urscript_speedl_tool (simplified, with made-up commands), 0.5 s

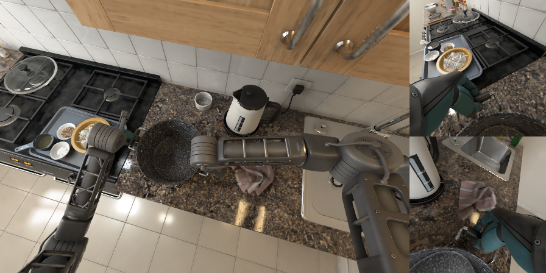R 16 639 155, -39 90 21, 84 44 -31, 0, tips 17 44 122, 28 54 124, 5 49 122, -10 40 63. L -284 644 265, 43 89 18, 87 -36 -33, 0, tips 16 -43 123, 22 -55 125, 5 -47 122, -12 -50 122. Base. Head 5 67. Camera 1657, 0 92 39, 100 0 0

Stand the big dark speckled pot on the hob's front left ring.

right: speedl(in_tool([0.005, -0.047, -0.084, 0.00, 0.00, 0.00]), a=5)
right: rq_move(254)
right: set_thumb([0.000, -0.002, 0.003])
right: set_index([-0.001, -0.002, -0.001])
right: set_middle([-0.001, 0.001, 0.003])
right: set_ring([0.000, 0.002, -0.009])
left: speedl(in_tool([0.027, 0.043, -0.083, 0.00, 0.00, 0.00]), a=5)
left: rq_move(254)
left: set_thumb([0.000, 0.000, 0.000])
left: set_index([0.000, 0.000, 0.000])
left: set_middle([0.000, 0.000, 0.000])
left: set_ring([0.002, 0.013, -0.006])
set_base([0.000, 0.000, 0.000])
set_head([0.00, 0.00])
